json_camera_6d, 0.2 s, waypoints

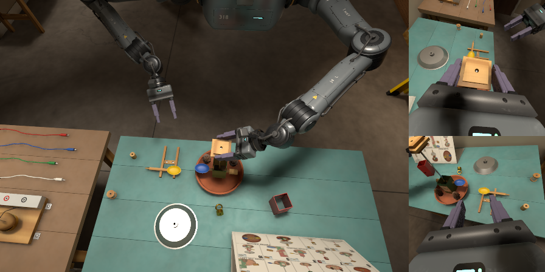R -151 -73 950, 23 96 12, -96 25 -10, 56. L 56 40 822, -81 19 56, 12 -88 46, 67. Base. Camera 995, -3 -48 -88
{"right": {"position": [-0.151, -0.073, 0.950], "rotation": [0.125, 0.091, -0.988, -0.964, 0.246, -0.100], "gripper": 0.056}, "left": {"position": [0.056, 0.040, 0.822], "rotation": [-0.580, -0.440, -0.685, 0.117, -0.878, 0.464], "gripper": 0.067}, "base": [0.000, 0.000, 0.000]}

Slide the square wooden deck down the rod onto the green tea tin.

{"right": {"position": [-0.151, -0.073, 0.950], "rotation": [0.125, 0.091, -0.988, -0.964, 0.246, -0.100], "gripper": 0.056}, "left": {"position": [0.057, 0.053, 0.845], "rotation": [-0.580, -0.440, -0.686, 0.117, -0.878, 0.464], "gripper": 0.061}, "base": [0.000, 0.000, 0.000]}
